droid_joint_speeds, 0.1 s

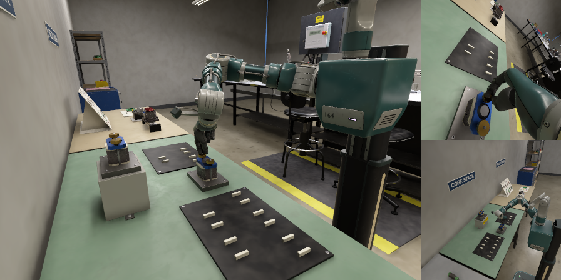R joints 106 47 -116 111 85 -110 164, 451 -260 92, -2 -2 -100, -24 -97 2, 0, tips 0 45 119, 21 45 119, 7 57 121, -10 43 56, -22 42 51. Torso joints 686. Base. Camera 780 460 390, -43 -85 -31, -89 46 -3

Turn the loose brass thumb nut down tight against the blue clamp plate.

[0.22, 0.06, -0.09, 0.19, -0.12, 0.04, -0.32, 1.00, 0.000, 0.000, 0.000, 0.000, 0.000, 0.000, 0.000, 0.000, 0.000, 0.000, 0.000, 0.000, 0.000, 0.000, 0.000, 0.012, 0.000, 0.002, 0.01]
